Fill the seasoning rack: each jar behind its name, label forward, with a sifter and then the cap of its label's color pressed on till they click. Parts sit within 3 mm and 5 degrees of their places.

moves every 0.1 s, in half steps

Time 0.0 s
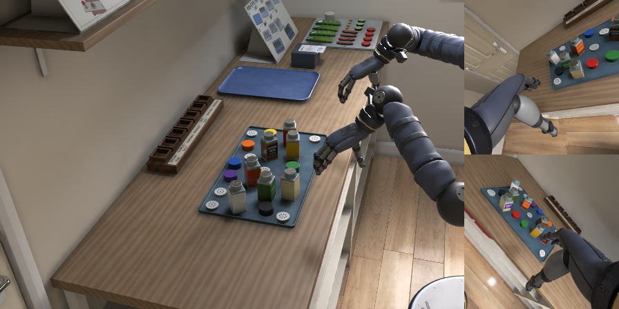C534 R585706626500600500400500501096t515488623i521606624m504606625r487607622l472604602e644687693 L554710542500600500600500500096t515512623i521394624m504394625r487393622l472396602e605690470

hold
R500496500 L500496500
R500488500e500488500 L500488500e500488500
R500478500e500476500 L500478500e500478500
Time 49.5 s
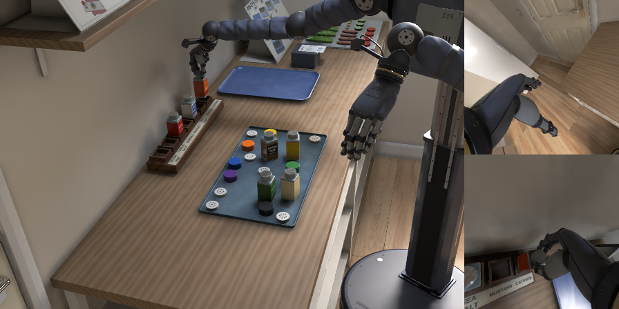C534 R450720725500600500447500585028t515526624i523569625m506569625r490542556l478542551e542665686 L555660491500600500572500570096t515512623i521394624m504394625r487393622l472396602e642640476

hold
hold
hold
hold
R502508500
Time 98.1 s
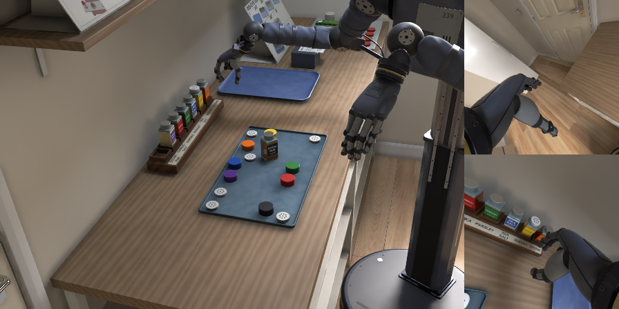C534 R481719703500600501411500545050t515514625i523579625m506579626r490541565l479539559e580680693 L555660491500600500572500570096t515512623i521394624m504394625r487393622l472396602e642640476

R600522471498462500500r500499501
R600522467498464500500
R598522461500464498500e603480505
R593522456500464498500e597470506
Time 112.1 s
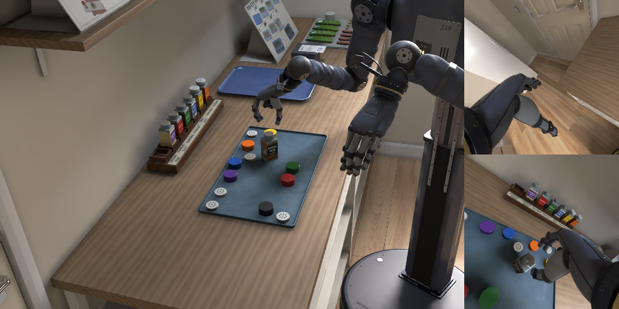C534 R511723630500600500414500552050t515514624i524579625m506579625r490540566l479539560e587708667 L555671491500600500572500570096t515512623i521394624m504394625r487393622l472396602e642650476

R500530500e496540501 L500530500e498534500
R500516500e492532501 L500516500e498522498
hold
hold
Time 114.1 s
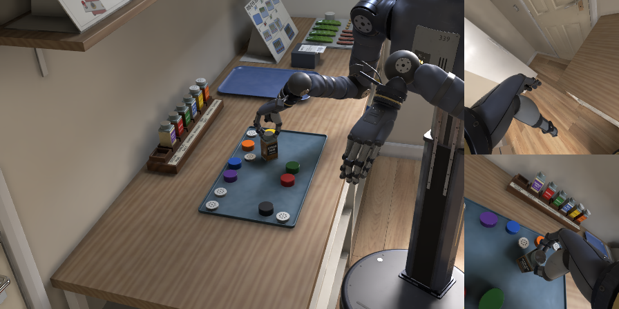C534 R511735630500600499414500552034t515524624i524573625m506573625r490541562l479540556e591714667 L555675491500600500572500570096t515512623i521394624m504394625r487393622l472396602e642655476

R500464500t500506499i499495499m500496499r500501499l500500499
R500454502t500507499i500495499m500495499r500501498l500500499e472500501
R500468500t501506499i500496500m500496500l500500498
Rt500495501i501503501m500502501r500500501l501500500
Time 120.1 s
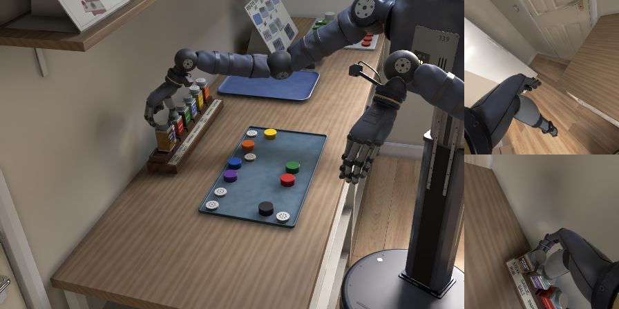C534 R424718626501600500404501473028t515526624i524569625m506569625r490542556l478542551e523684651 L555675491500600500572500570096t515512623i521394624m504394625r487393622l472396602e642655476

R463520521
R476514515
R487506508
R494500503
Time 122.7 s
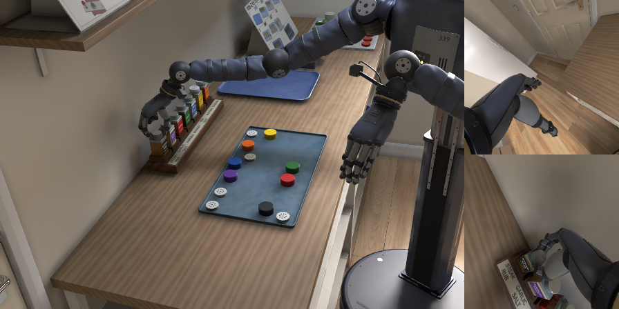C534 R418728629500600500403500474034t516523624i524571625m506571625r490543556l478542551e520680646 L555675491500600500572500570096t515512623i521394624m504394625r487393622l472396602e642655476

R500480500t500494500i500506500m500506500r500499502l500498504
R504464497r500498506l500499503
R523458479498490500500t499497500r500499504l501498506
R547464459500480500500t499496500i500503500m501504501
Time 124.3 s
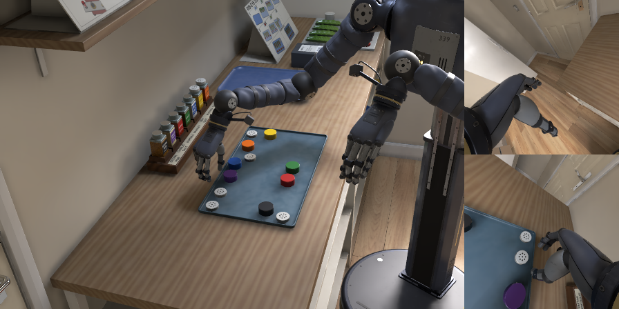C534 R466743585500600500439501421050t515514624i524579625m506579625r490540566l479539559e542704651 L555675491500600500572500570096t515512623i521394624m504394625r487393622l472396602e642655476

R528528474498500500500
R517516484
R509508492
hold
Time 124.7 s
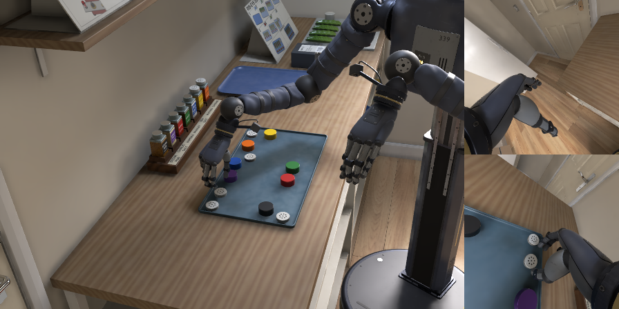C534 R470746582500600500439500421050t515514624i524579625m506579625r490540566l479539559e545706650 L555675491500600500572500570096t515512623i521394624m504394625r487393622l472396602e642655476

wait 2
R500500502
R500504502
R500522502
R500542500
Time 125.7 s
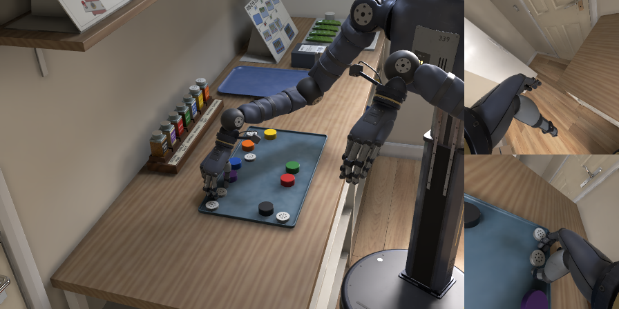C534 R469756582500600500439500421044t515517624i524576625m506577625r490540566l479539559e547708649 L555675491500600500572500570096t515512623i521394624m504394625r487393622l472396602e642655476

R500506500t501512499i499494500m500494499r500500499l500500499
Rt500497500i500501500m500501500r500500501l500500501
Rt500501500i500497500m500497500
Rt500497500i501500500m500490500r500500501
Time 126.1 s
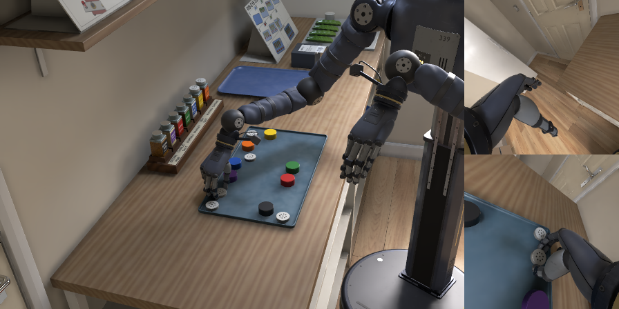C534 R469757582500600500439500421037t515522624i523574625m506574625r490540566l478539559e547708648 L555675491500600500572500570096t515512623i521394624m504394625r487393622l472396602e642655476

Rt501515497i500492499m500492498r500500499l501500499
Rt503533490i498484496m499487495r500500497l501500497
R502500500t505546480i497478493m499483492
R502490500t504542481m499481492r500500497l501500497
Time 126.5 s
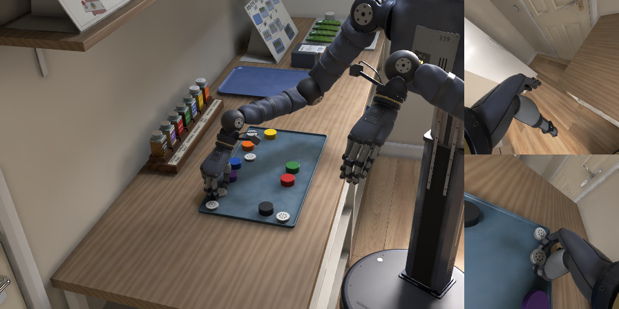C534 R470757582500600500439500421031t516525624i523571625m506570624r490540564l479539558e547708648 L555675491500600500572500570096t515512623i521394624m504394625r487393622l472396602e642655476

R500478500t505543480i498476492m500479491r500500497
R498466500l500500498
R500460500r500500497l500500498
R500460500
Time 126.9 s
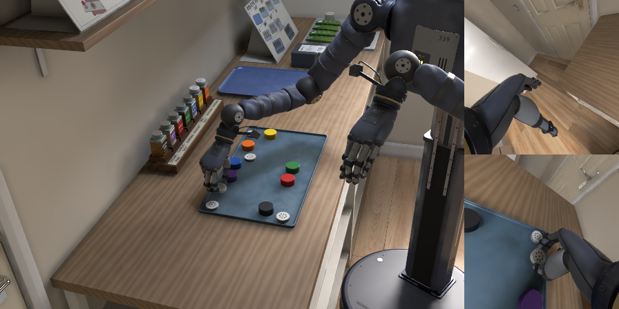C534 R470750582500600500439500421030t515525624i525571625m507570624r491540561l479539555e546707650 L555675491500600500572500570096t515512623i521394624m504394625r487393622l472396602e642655476

R500468500r500500497l500501498
R500482500
Rt505543479r499501498l500501498
hold
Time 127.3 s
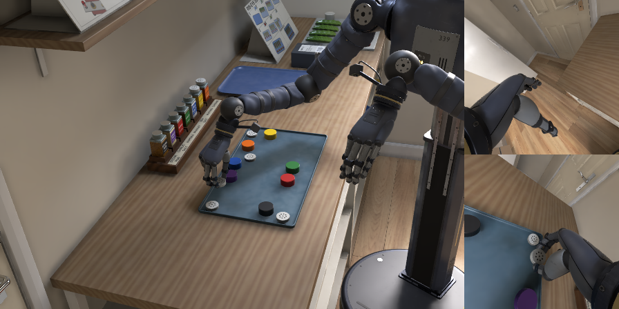C534 R470746582500600500439500421030t515525624i525571625m507570624r491540558l479540553e545706650 L555675491500600500572500570096t515512623i521394624m504394625r487393622l472396602e642655476

hold
R490488510t506543479r500501499l500501499
R479476520500502500500
R474472523500512500500
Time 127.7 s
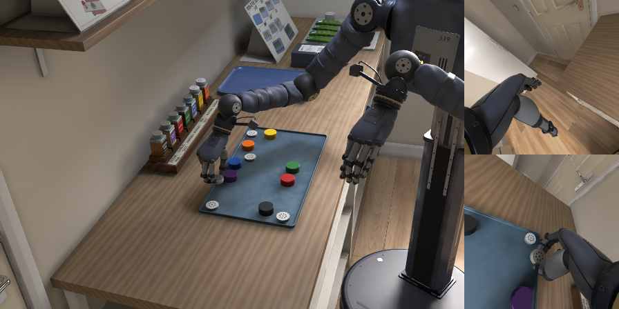C534 R467743584500600500439500421030t515526624i526571625m507570624r490541557l478541552e544705651 L555675491500600500572500570096t515512623i521394624m504394625r487393622l472396602e642655476

R474476523500522500500t507543479r500501499
R472472526500530500500
R471468528500536500500
R470468526500538500500
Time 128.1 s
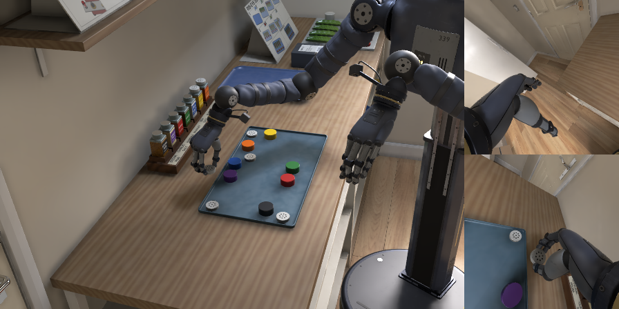C534 R461737590500600500423500436030t515526624i526571625m507570624r490542556l478542551e543704651 L555675491500600500572500570096t515512623i521394624m504394625r487393622l472396602e642655476

R471470528502538500500
R469470528502538500500e492500481
R467472531500538500500
R467472531500538500500
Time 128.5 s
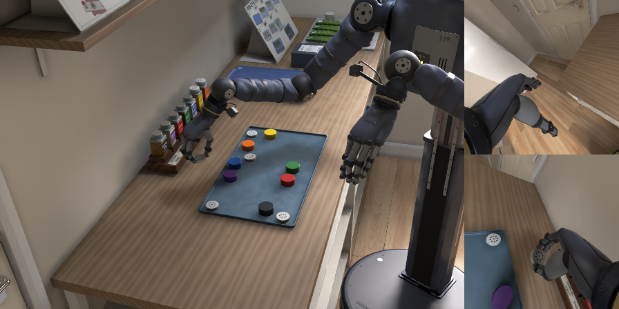C534 R454731596500600500408500461030t515526624i526571625m507570624r490542556l478542551e541704648 L555675491500600500572500570096t515512623i521394624m504394625r487393622l472396602e642655476

R467474531502538500500
R467474531502538502500
R467476531500536502500
R467474531500536500500
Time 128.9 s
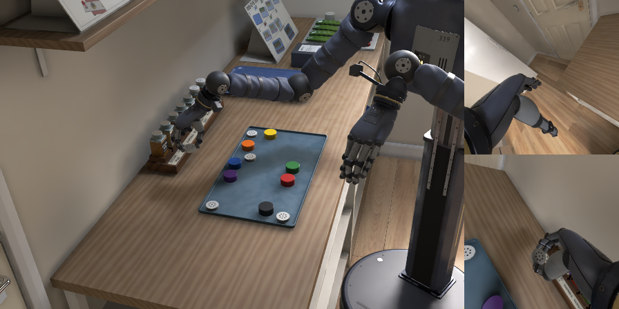C534 R447725603500600500401500488030t515526624i526571625m507570624r490542556l478542551e537702644 L555675491500600500572500570096t515512623i521394624m504394625r487393622l472396602e642655476

R465474531500538500500
R465476531500538500500
R465478531502538500500
R465482531502538500500
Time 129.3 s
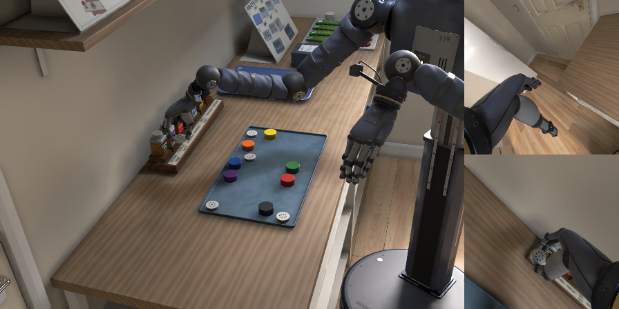C534 R439720610500600500401500517030t515526624i526571625m507570624r490542556l478542551e532698639 L555675491500600500572500570096t515512623i521394624m504394625r487393622l472396602e642655476

R464486533500538500500
R462492536500536502500t507543479i495476492m499479492r500501499l500500499
R462496536502536502500
R460502536502534500500
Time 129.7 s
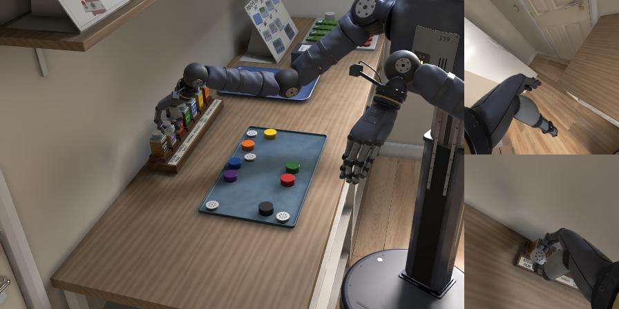C534 R431718618500600500410500544030t517525624i524571625m507570625r490543556l478542551e526692634 L555675491500600500572500570096t515512623i521394624m504394625r487393622l472396602e642655476

R458506538500528500500
R456508539500516502500
R458508538
R469506530
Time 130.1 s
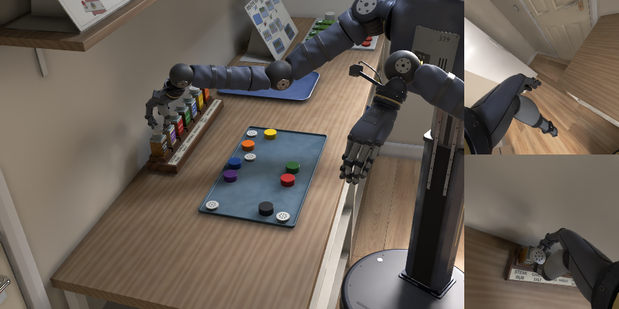C534 R422720626500600500417500555030t518525624i523571625m507570625r490543555l478542551e520683632 L555675491500600500572500570096t515512623i521394624m504394625r487393622l472396602e642655476

R479504520
R491504508
R498502502500500500500
hold
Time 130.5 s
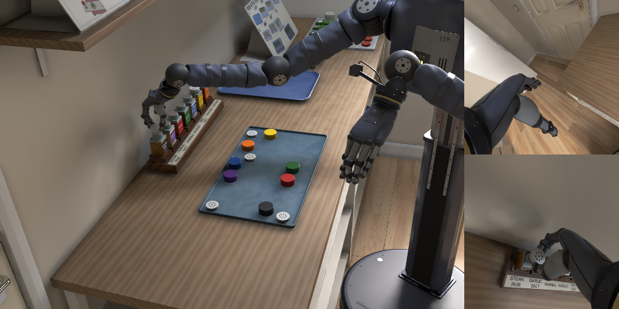C534 R419721629500600500417500555030t518525624i523571625m507570625r490543555l478542551e518680632 L555675491500600500572500570096t515512623i521394624m504394625r487393622l472396602e642655476

hold
R500508500t503543479
R500516502
R500518500
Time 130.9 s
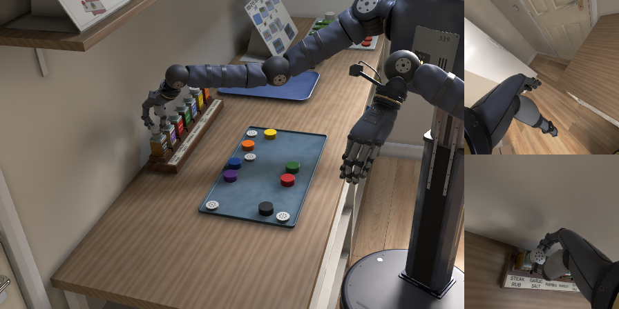C534 R419722629500600500417500555030t518525624i523571625m507570625r490543555l478542551e519681632 L555675491500600500572500570096t515512623i521394624m504394625r487393622l472396602e642655476

R500516500
R500516500
R502518500
R502520500
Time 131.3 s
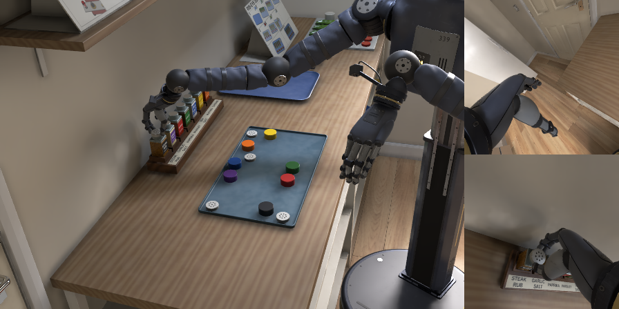C534 R419726629500600500417500555030t517525624i523571625m507570625r490543555l478542551e519681632 L555675491500600500572500570096t515512623i521394624m504394625r487393622l472396602e642655476

R500522500
R500528500
R500534500t503543479
hold
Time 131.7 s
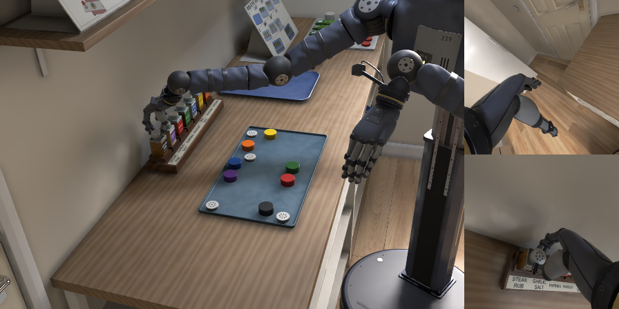C534 R419727629498600500417499555030t517525624i523571625m507570625r490543555l478542551e519681632 L556674491500600500572500570096t515512623i521394624m504394625r487393622l472396602e642655476

R500532500
hold
hold
R500514500t502524492i499488497m499489496
R500502500t500499500i500499500m500499500
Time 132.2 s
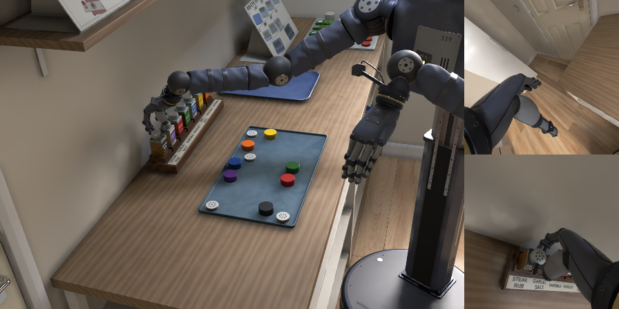C534 R419727629498600500417499555030t517525624i523571625m507570625r490543555l478542551e519681632 L556674491500600500572500570096t515512623i521394624m504394625r487393622l472396602e642655476

R500500500t500498500i500501500m500501500
Rt500498500i499503500m501502500
R502498500t500498500i500504500m500504500
R502494500t500491500i500508500m500508500r500499502l500499501
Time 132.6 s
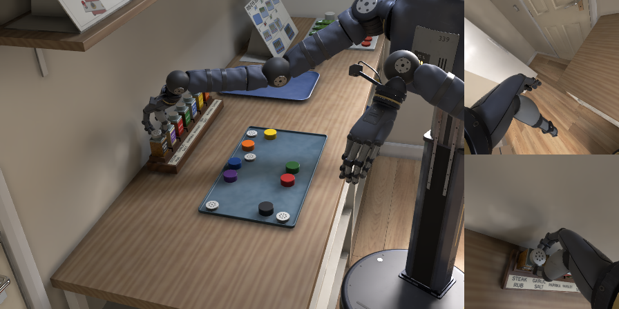C534 R419727629500600500417500555037t517522624i523575625m507573625r490543555l478542551e519681632 L555675491500600500572500570096t515512623i521394624m504394625r487393622l472396602e642655476

R502480500t499491500i500509500m500510500r500498506l501498505
R503468495t499494500i500505500m500505500r500499504l500499504
R518464476500498500500t499499500i500499500m500501500r500497504l501498504
R536470453500496500500t499500500r500499505l501499504
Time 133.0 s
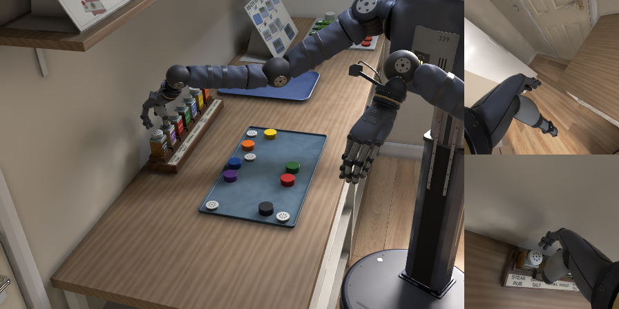C534 R420721627500600500416500555052t516514624i523581625m507580625r490541560l478540555e520682632 L555675491500600500572500570096t515512623i521394624m504394625r487393622l472396602e642655476

R550478431500496500500l501499504
R556486420500496500500
R559504416500494498500r500500502
R559520416500494498500l500500501
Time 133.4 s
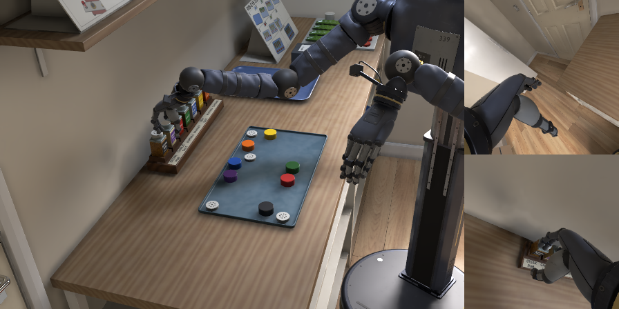C534 R432719610500600500414500552051t515514624i523579625m507580625r490540565l479539559e526691628 L555675491500600500572500570096t515512623i521394624m504394625r487393622l472396602e642655476

R558532418500496500500
R556538420500496500500
R557542422500494498500e532528476
R557542422500494498500
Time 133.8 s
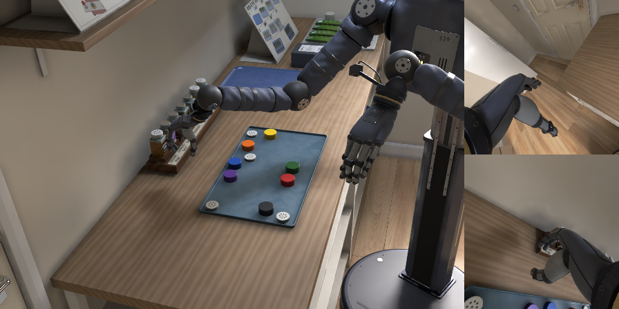C534 R444726593500600500413500549051t515514624i523579625m507580625r490540566l479539559e534698621 L555675491500600500572500570096t515512623i521394624m504394625r487393622l472396602e642655476

R555544424500494500500
R553548425500496500500
R550552430500496500500
R543552437
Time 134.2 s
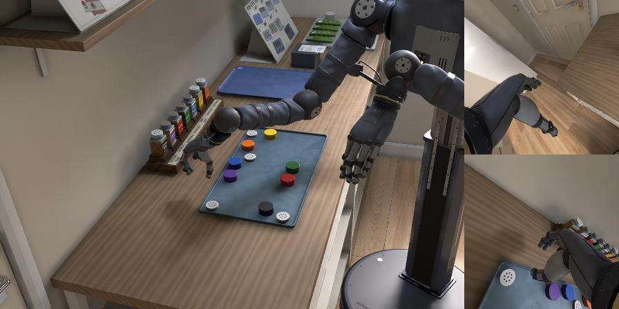C534 R456737576500600500411500545051t515514624i523579625m507580625r490540566l479539559e541703615 L555675491500600500572500570096t515512623i521394624m504394625r487393622l472396602e642655476

R537546450
R529536460e510504490
R521524472e498500500
R511514484e496498503
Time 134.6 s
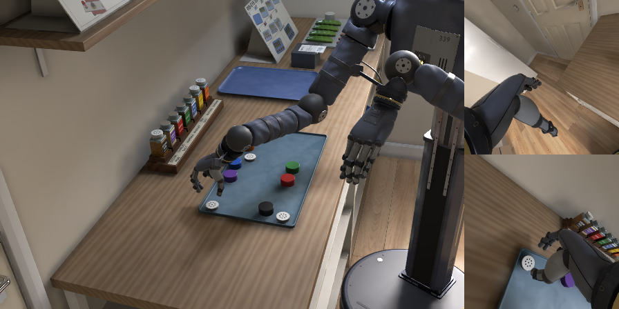C534 R463745567499600500411499545051t515514624i523579625m507580625r490540566l479539559e544705612 L555675491500600500572500570096t515512623i521394624m504394625r487393622l472396602e642655476

R507508493
hold
hold
hold
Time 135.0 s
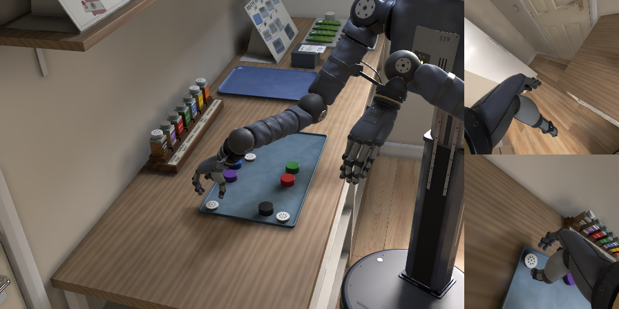C534 R464746566500600500411500545051t515514624i523579625m507580625r490540566l479539559e544704612 L555675491500600500572500570096t515512623i521394624m504394625r487393622l472396602e642655476

R513508493
R528520487e509508506
R534528483e506508511
R530532486e507508507
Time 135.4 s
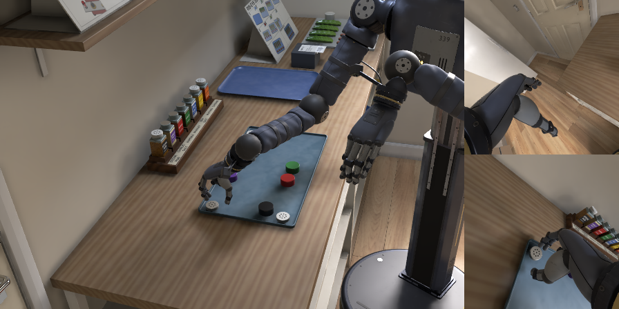C534 R469750563499600500411499545051t515514624i523579625m507580625r490540566l479539559e545706613 L555675491500600500572500570096t515512623i521394624m504394625r487393622l472396602e642655476

R521530490
R507524497500498498500
hold
R500504502
